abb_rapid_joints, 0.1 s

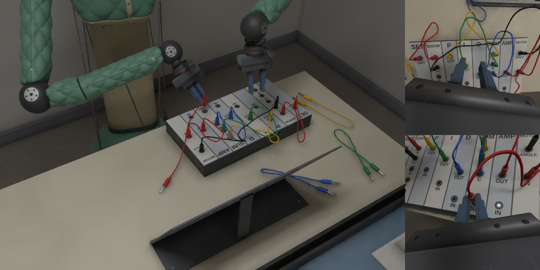R joints 48 12 -84 117 13 -78 56, 557 267 911, 54 45 -71, 65 -76 0, 12. L joints 110 72 -123 122 71 -65 59, 683 426 1032, 31 3 -95, 9 -100 0, 29. Torso joints 771. Camera 1775 8 1938, -70 15 -70, 21 98 0
T_ROB_R: MoveAbsJ [48.0,12.3,-83.8,117.0,13.3,-78.4,56.3], vmax, fine, tool0;
T_ROB_R: g_MoveTo 12.4;
T_ROB_L: MoveAbsJ [109.8,72.4,-122.8,121.8,71.1,-64.7,59.2], vmax, fine, tool0;
T_ROB_L: g_MoveTo 28.8;
Set_torso [770.5];

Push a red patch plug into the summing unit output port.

T_ROB_R: MoveAbsJ [47.7,12.4,-84.0,116.7,12.8,-77.9,56.3], vmax, fine, tool0;
T_ROB_R: g_MoveTo 0.4;
